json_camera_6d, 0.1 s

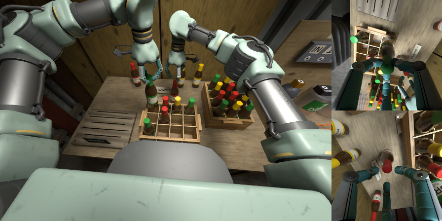R 54 -192 622, 0 57 82, -76 54 -37, 42, tips 0 -29 146, 26 14 146, -25 15 147. L -70 -135 464, 0 57 82, -65 -62 43, 20, tips 0 20 144, 14 -9 144, -15 -9 144. Base. Camera 627, 0 -57 -82
{"right": {"position": [0.054, -0.192, 0.622], "rotation": [0.656, 0.623, -0.427, -0.755, 0.540, -0.372], "gripper": 0.042, "thumb": [0.000, -0.029, 0.146], "index": [0.026, 0.014, 0.146], "middle": [-0.025, 0.015, 0.147]}, "left": {"position": [-0.070, -0.135, 0.464], "rotation": [-0.758, 0.535, -0.372, -0.652, -0.622, 0.433], "gripper": 0.020, "thumb": [0.000, 0.020, 0.144], "index": [0.014, -0.009, 0.144], "middle": [-0.015, -0.009, 0.144]}, "base": [0.000, 0.000, 0.000]}

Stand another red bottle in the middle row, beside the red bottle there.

{"right": {"position": [0.056, -0.192, 0.621], "rotation": [0.656, 0.623, -0.426, -0.755, 0.539, -0.373], "gripper": 0.042, "thumb": [0.000, -0.028, 0.147], "index": [0.025, 0.014, 0.146], "middle": [-0.025, 0.015, 0.147]}, "left": {"position": [-0.068, -0.136, 0.463], "rotation": [-0.758, 0.535, -0.372, -0.652, -0.623, 0.433], "gripper": 0.005, "thumb": [0.000, -0.004, 0.131], "index": [-0.015, 0.009, 0.121], "middle": [0.014, 0.007, 0.122]}, "base": [0.000, 0.000, 0.000]}
